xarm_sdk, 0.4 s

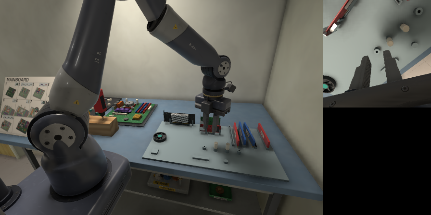R 330 -352 103, 0 1 -100, -50 -86 -1, 24. Base. Camera -183 -334 424, 86 28 -42, 27 -96 -7
arm.set_servo_cartesian([330.4, -352.4, 103.2, -179.2, 0.3, -30.2])
arm.set_gripper_position(187)
base.move(0.0, 0.0, 0.0)

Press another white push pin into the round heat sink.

arm.set_servo_cartesian([314.2, -378.2, 77.5, -179.6, 0.3, -30.2])
base.move(0.0, 0.1, 0.0)
